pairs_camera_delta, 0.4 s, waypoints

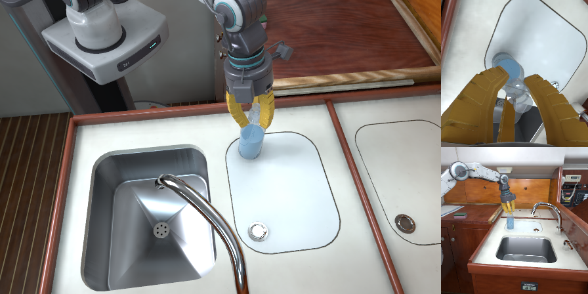R 74 -58 645, 18 65 73, 73 41 -55, 28. Camera 1526, 1 -53 -85

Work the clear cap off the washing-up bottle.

position x=+3 y=+5 z=+3 rotation rx=-4.3 ry=+3.9 rz=-2.5 grip=-27
